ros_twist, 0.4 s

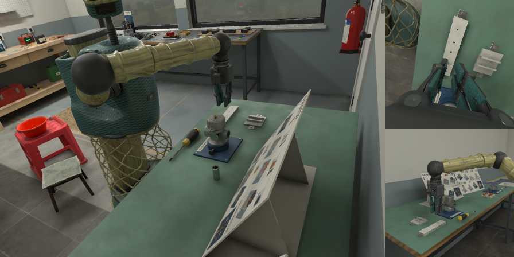R 647 -71 102, 0 -1 -100, 100 -3 0, 20. Camera 1047 -978 574, -46 73 -51, 88 46 -13

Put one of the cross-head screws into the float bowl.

twist: {linear: {x: -0.012, y: 0.035, z: -0.096}, angular: {x: 0.00, y: 0.00, z: 0.00}}
gripper: {position: 0.020}
